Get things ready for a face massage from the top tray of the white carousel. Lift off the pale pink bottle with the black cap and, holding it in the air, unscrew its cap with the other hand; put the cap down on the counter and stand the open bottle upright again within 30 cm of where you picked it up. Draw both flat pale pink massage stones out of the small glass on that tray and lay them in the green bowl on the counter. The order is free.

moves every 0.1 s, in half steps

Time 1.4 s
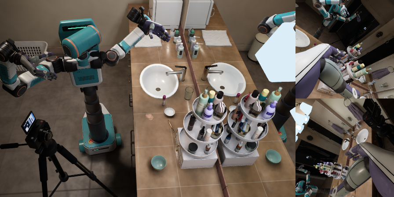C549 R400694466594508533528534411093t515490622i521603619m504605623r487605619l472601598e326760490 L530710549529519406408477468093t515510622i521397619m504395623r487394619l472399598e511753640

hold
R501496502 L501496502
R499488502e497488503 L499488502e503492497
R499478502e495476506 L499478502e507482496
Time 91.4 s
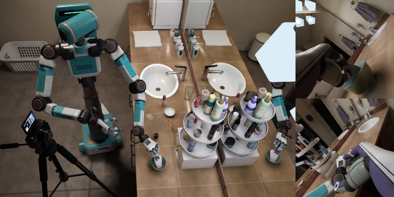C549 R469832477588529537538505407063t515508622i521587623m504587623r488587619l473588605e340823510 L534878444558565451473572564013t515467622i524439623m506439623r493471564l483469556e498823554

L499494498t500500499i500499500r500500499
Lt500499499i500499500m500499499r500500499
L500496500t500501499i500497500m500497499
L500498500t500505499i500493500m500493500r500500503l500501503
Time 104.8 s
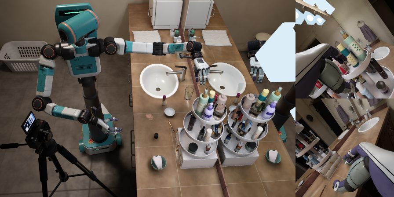C549 R469832477588529537538505407063t515508622i521587623m504587623r488587619l473588605e340823510 L591755506513583445481556581060t515490622i524415623m507415623r491468578l482468570e535774600

L486492515500494500500e496528495
R498498501 L485490519500492500500e493534496
R500498500 L474488531498488501500e490544501
L465486538498486501500
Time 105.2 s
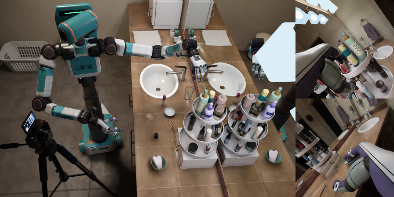C549 R469832477588529537538505407063t515508622i521587623m504587623r488587619l473588605e340823510 L586753510517582446476557579060t515490622i524415623m507415623r491468578l482468570e533782599

L472488531500488500500
L481492520500492500500
L492496509
L499500502500500500500
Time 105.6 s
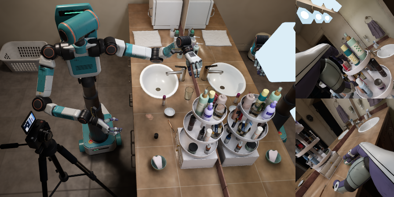C549 R469832477588529537538505407063t515508622i521587623m504587623r488587619l473588605e340823510 L582751515521582446471557576060t515490622i524415623m507415623r491468578l482468570e532787600

hold
hold
hold
hold
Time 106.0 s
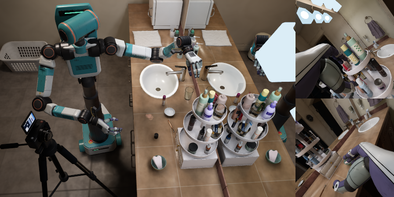C549 R469832477588529537538505407063t515508622i521587623m504587623r488587619l473588605e340823510 L582751515521582446471557576060t515490622i524415623m507415623r491468578l482468570e532787600

hold
hold
hold
hold
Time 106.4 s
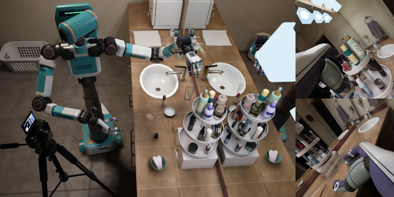C549 R469832477588529537538505407063t515508622i521587623m504587623r488587619l473588605e340823510 L582751515521582446471557576060t515490622i524415623m507415623r491468578l482468570e532787600

hold
hold
hold
hold
hold
hold
hold
hold
hold
hold
L499498502
hold
R498500501 L498498501
R500500500 L500500500
L501500502
hold
hold
R500500500
hold
hold
hold
hold
hold
hold
hold
hold
hold
hold
hold
hold
hold
hold
L499500498
L498500494
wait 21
L500498506
hold
L501500502
hold
hold
hold
hold
hold
hold
hold
hold
hold
hold
hold
hold
hold
hold
hold
hold
hold
hold
hold
R497498503 L499498502
hold
R499500498 L499500498
R499500496 L499500496
hold
L498498501
hold
L501500504
L501500504
hold
hold
hold
hold
hold
hold
hold
hold
hold
hold
hold
hold
hold
hold
hold
hold
hold
hold
hold
L499498502
hold
hold
hold
L499498504
hold
L500500500
L499500498
hold
hold
hold
hold
hold
hold
hold
hold
hold
hold
hold
R499498502
L498498501
L499498496
hold
hold
hold
hold
hold
hold
hold
R501498502
hold
hold
L500500500
hold
hold
hold
hold
hold
hold
hold
hold
hold
hold
R500500500 L500500500
L500500500
hold
L499498502
hold
R500500500
done
